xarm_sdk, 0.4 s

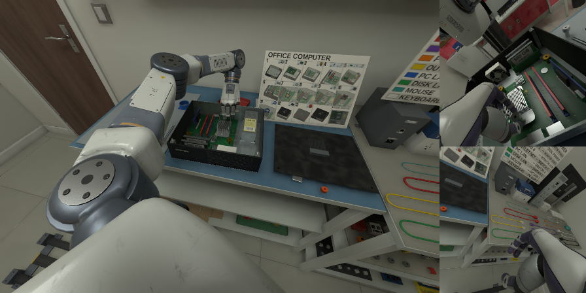R 421 -270 186, 0 0 -100, 100 0 0, 37, tips 15 20 124, 24 73 125, 6 73 125, -10 40 66, -22 39 60. L 536 452 66, 0 -1 -100, 80 60 -1, 8, tips 15 -30 125, 15 -62 126, 6 -43 74, -10 -41 66, -21 -39 59. Base. Head 45 48. Camera 105 56 508, 47 48 -74, 71 -70 0
right.set_servo_cartesian([420.8, -269.6, 186.4, -179.8, 0.1, 90.0])
right.set_gripper_position(331)
right.move_thumb(14.5, 20.4, 124.0)
right.move_index(23.9, 72.6, 125.2)
right.move_middle(6.4, 72.9, 125.1)
right.move_ring(-9.9, 40.0, 66.0)
right.move_little(-21.6, 39.0, 59.6)
left.set_servo_cartesian([536.3, 451.8, 65.5, -179.6, 0.2, 127.1])
left.set_gripper_position(67)
left.move_thumb(14.6, -30.1, 124.5)
left.move_index(15.5, -62.3, 125.9)
left.move_middle(6.2, -43.1, 73.8)
left.move_ring(-9.7, -40.6, 65.8)
left.move_little(-21.3, -39.1, 59.3)
base.move(0.0, 0.0, 0.0)
head.move(45.2, 48.0)

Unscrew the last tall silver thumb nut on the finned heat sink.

right.set_servo_cartesian([421.2, -269.5, 186.3, -179.8, 0.1, 90.0])
right.set_gripper_position(332)
right.move_thumb(14.6, 20.3, 124.0)
right.move_index(23.7, 72.8, 125.0)
right.move_middle(6.4, 73.1, 125.2)
right.move_ring(-10.0, 40.2, 65.5)
right.move_little(-21.3, 39.1, 59.3)
left.set_servo_cartesian([536.6, 452.0, 65.2, -180.1, 0.1, 146.7])
left.set_gripper_position(0)
left.move_thumb(15.7, -45.6, 119.5)
left.move_index(17.4, -48.1, 120.7)
left.move_middle(6.2, -43.2, 69.8)
left.move_ring(-9.7, -40.6, 61.8)
left.move_little(-20.3, -39.1, 56.2)
base.move(-0.2, 0.1, 0.0)
head.move(45.1, 48.0)
